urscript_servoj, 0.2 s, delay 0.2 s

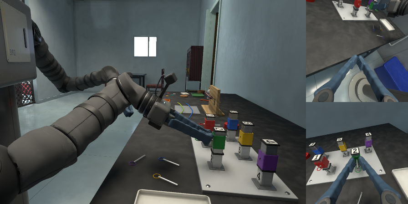R joints 26 36 -43 117 18 -102 -81, 619 -277 916, 83 -33 -45, -37 -93 0, 12. L joints 16 47 -29 122 -128 70 -29, 464 113 884, 29 -71 -64, -82 -53 22, 0. Camera 359 -707 1103, 25 95 -20, 97 -25 2
servoj([0.4609, 0.6243, -0.7473, 2.0430, 0.3209, -1.7858, -1.4160]) # right
rq_move(230) # right
servoj([0.2863, 0.8170, -0.5052, 2.1315, -2.2258, 1.2255, -0.5116]) # left
rq_move(255) # left

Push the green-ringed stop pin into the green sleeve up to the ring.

servoj([0.4479, 0.6244, -0.7479, 2.0598, 0.3160, -1.7979, -1.4087]) # right
rq_move(195) # right
